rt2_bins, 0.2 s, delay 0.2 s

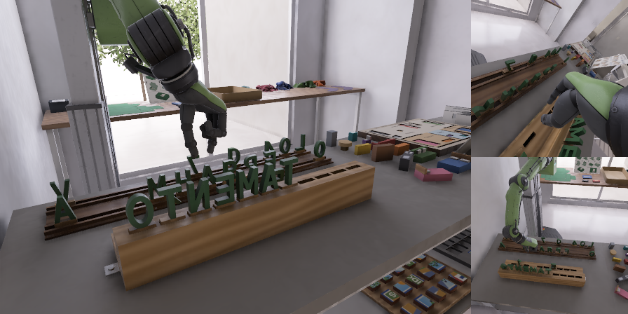R 167 -695 149, -5 -6 -100, 87 50 -8, 15, tips 15 26 124, 15 68 125, 7 44 74, -10 40 66. Base. Camera 49 -1249 321, 30 90 -32, 94 -33 -3

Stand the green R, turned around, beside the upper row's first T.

0 136 137 128 124 117 154 216 128 128 128 128 128 128 128 128 128 128 128 128 128 128 128
